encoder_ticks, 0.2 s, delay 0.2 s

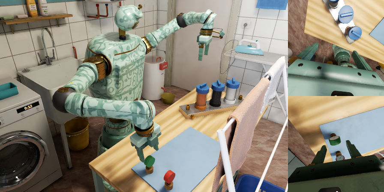R joints 97 72 -88 92 -114 101 6, 489 -427 964, 5 17 -98, 30 94 17, 64. L joints 140 43 -111 93 160 -119 87, 483 246 1168, 0 0 -100, 0 -100 0, 110. Torso joints 296. Base. Camera 779 -954 1539, -45 76 -47, 86 50 -1
3148,2873,1045,3097,752,3196,2116,64,3640,2539,785,3111,3866,690,3039,110,296,0,0,2048

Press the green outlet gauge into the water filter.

3146,2876,1045,3091,754,3193,2098,64,3639,2539,785,3110,3866,689,3039,110,296,0,0,2048
